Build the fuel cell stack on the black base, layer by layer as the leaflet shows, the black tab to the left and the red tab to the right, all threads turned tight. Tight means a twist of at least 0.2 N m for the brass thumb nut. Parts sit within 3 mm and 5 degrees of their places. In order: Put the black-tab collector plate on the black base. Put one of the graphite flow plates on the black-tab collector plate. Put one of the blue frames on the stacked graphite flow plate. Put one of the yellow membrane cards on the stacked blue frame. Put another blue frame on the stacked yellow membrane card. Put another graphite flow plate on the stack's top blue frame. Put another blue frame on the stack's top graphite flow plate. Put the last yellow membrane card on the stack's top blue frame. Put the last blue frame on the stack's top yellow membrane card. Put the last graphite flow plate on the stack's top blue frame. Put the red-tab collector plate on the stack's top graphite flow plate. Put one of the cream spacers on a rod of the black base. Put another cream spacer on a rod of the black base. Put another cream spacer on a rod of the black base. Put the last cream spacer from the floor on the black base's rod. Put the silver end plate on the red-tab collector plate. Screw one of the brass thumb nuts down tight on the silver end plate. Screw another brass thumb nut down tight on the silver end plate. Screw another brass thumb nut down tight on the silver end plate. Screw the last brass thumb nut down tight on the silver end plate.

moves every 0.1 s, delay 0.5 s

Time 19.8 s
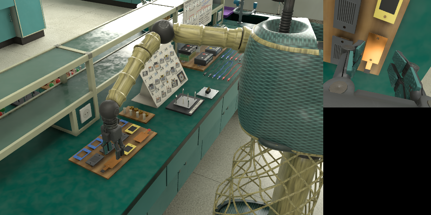C533 R444760555501600500586500448060e501647645

hold
hold
R500499499
hold
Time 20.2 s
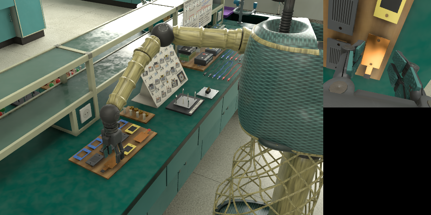C533 R444763555500600500586500448060e501649645

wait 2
R498507500500501500500
R496515501500502500500
R497516501e499509495
R499512500e500505497
R500507500e500503498
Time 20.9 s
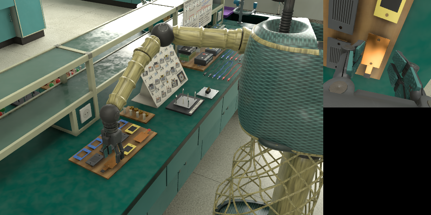C533 R444763554500600500586500448060e501649645

R500503500
hold
R500500500500500500485
R500500500
